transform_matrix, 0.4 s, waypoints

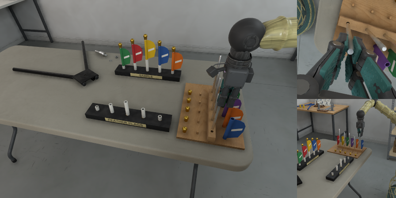R 544 -304 955, 0 0 -100, 75 -66 0, 9. Camera 235 129 1394, 68 -31 -66, -45 -89 -5
matrix: 0.659 0.752 0.000 0.544 0.752 -0.659 0.004 -0.304 0.003 -0.003 -1.000 0.955; gripper: 0.009

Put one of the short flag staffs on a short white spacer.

matrix: 0.659 0.752 -0.002 0.575 0.752 -0.659 0.003 -0.272 0.001 -0.003 -1.000 1.030; gripper: 0.000
